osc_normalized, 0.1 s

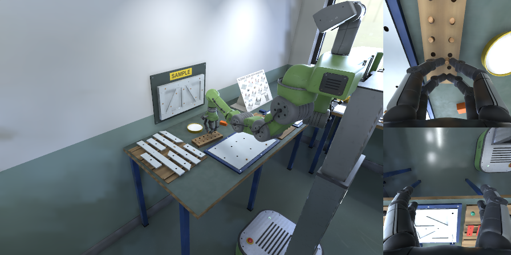R 150 -601 129, 0 0 -100, 0 100 0, 126, tips 18 -74 147, 18 74 147, -18 74 147, -18 -74 147. L 619 31 59, 1 0 -100, 99 -11 1, 6, tips 18 10 147, 18 -12 146, -18 -7 146, -18 6 146. Base. Camera -185 959 809, 63 -59 -51, -68 -73 0

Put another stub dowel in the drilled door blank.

[0.000, 0.000, 0.000, 0.000, 0.000, 0.000, -1.00, 0.000, 0.000, 0.000, 0.000, 0.000, 0.000, 0.000, 0.000, 0.000, 0.000, 0.000, 0.000, -0.134, -0.047, 0.015, 0.000, 0.000, 0.000, 1.00, 0.000, 0.000, 0.000, 0.000, 0.000, 0.000, 0.000, 0.000, 0.000, 0.000, -0.006, 0.000, 0.000, 0.000, 0.000]
